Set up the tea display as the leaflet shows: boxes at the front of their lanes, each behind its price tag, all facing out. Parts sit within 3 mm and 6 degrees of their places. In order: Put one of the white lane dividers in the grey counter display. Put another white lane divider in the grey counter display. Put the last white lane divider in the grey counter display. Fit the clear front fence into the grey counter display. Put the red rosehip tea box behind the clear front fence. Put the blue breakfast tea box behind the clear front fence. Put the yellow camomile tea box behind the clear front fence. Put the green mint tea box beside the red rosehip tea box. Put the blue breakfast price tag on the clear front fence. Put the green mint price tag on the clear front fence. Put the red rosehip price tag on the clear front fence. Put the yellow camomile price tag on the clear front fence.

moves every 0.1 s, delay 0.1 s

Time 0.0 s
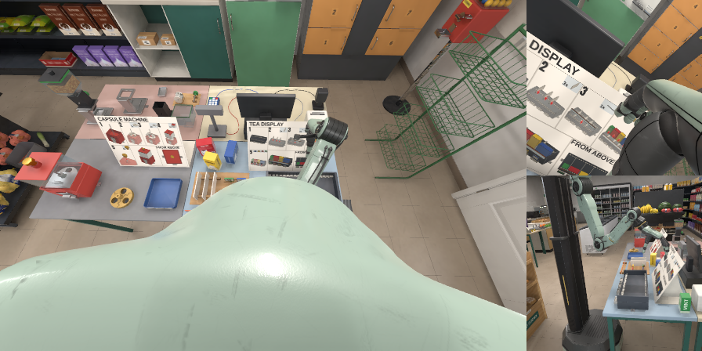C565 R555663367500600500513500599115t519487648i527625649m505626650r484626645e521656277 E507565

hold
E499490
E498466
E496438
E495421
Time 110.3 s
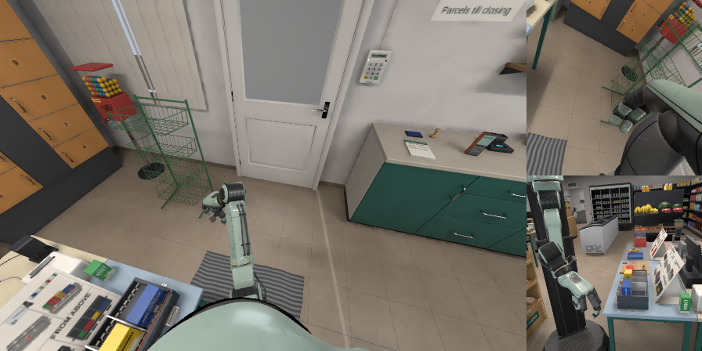C543 R451672367500600500421500561074t519510648i531603650m508603650r487549579e491660281 E479543

B500500563
B500500559
B500500555
B500500549
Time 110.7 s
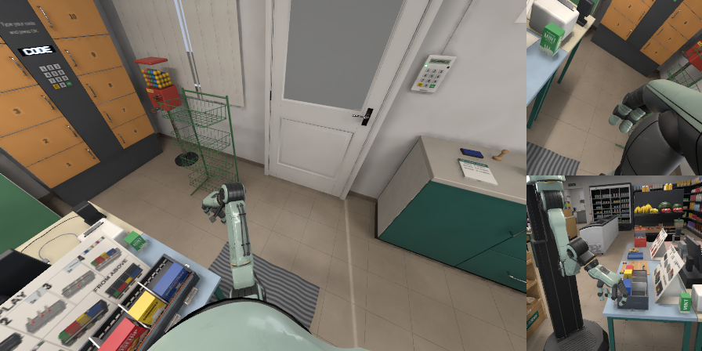C543 R451672367500600500421500561074t519510648i531603650m508603650r487549579e491660281 E479543

B500500543
B500500536
B500500527
R501500500 B500500519
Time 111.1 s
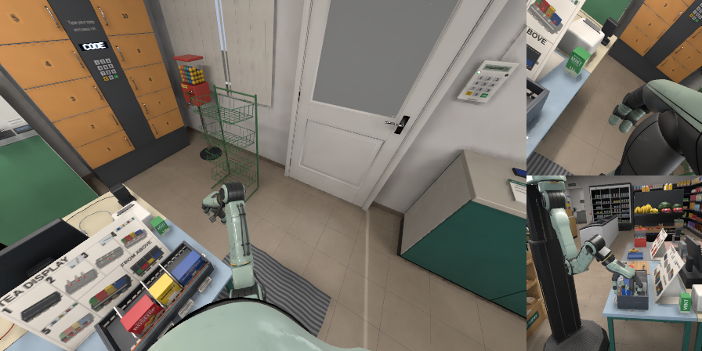C543 R451672367500600500421500561074t519510648i531603650m508603650r487549579e491660282 E479543

B500500510
R502500501
R501500501
hold
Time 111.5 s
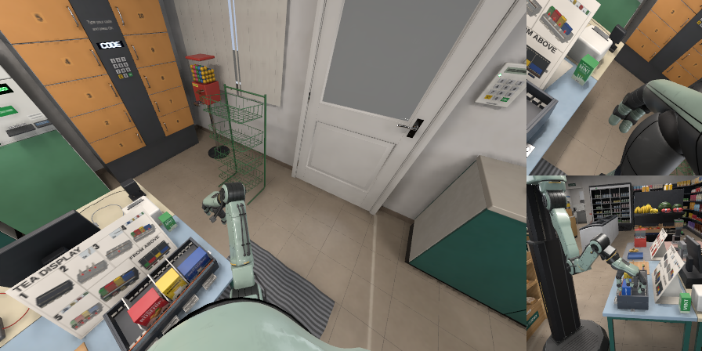C543 R451672368500600500421500561074t519510648i531603650m508603650r487549579e491660282 E479543

hold
E506500
E526500
E556500
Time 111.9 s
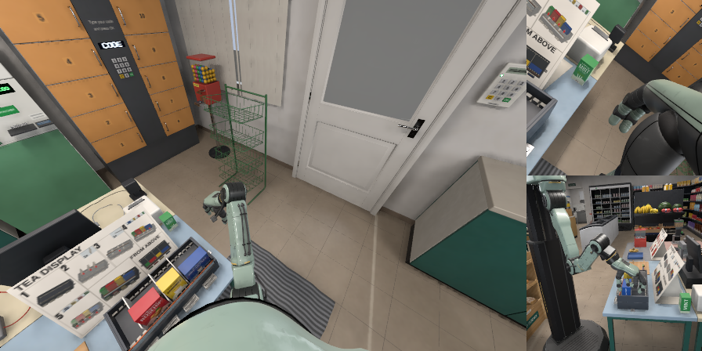C543 R453672368500600500422500562074t519510648i531603650m508603650r487549579e492660282 E480543

E589500
E618500
E638500
E648500
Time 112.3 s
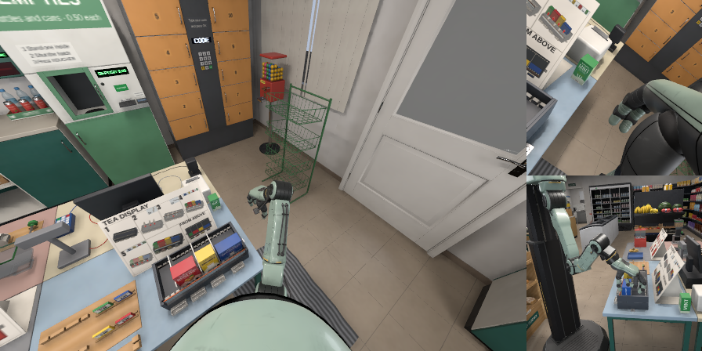C543 R509672377500600500451500587074t519510648i531603650m508603650r487549579e513660282 E503543

E648500
E636500
E613500
E582500
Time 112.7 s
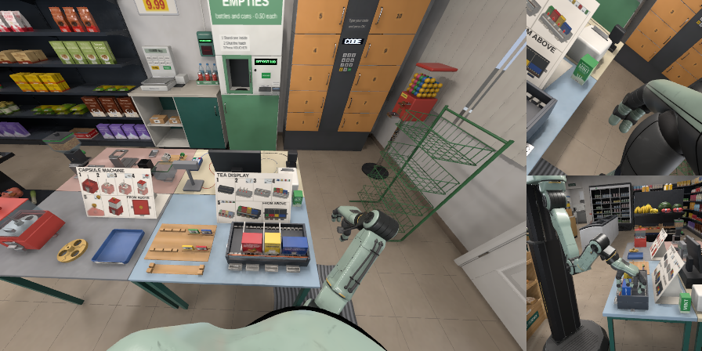C543 R595672345500600500512500599074t519510648i531603650m508603650r487549579e542660267 E538543

E547500
hold
hold
hold
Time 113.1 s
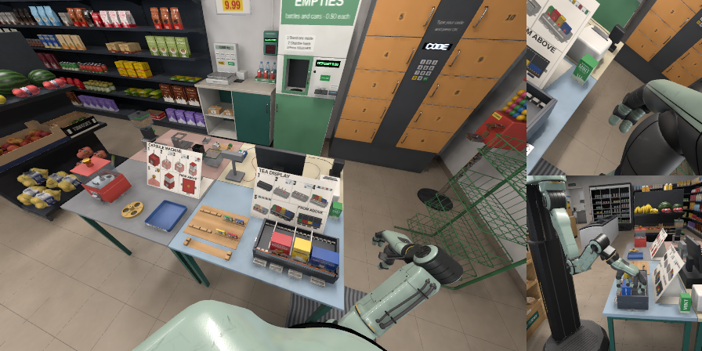C543 R618672323500600500533500594074t519510648i531603650m508603650r487549579e549660257 E551543

hold
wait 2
R499502508t500503500i500498500m500498500
R498504518502500499500t500505500i500495500m500495500
R496507533503500499500
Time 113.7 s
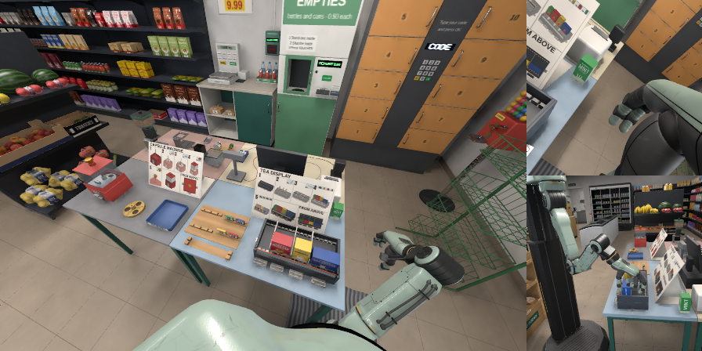C543 R618672324500600500533500594074t519510648i531603650m508603650r487549579e549660258 E551543

R495510544504500499500t500504500i500499500m500498500
R494512551505500498500t501512500i500496500m500495499r500500497
R494512554505501498500t500500501i500499500m500499500r500499500
R494512555505500498500t500497500r500500501
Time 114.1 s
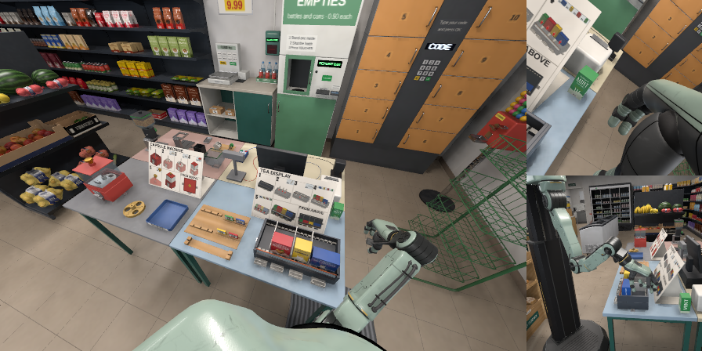C543 R616677342501600505533495594062t520517649i531598650m508598650r487549579e548659263 E551543

R494512555506500497500r500500502
R494512555507501497500
R494512555506501497500
R494512555506500497500
